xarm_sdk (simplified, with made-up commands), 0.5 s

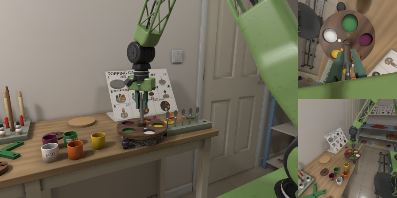R 648 170 131, 0 0 -100, 79 61 0, 25. Base. Camera -107 529 376, 86 -45 -23, -46 -89 0
arm.set_servo_cartesian([647.6, 170.4, 131.4, 179.9, 0.1, 127.5])
arm.set_gripper_position(200)
base.move(0.0, 0.0, 0.0)

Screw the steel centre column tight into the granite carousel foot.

arm.set_servo_cartesian([647.4, 170.1, 131.5, 179.9, 0.1, 174.3])
base.move(0.0, 0.1, 0.0)
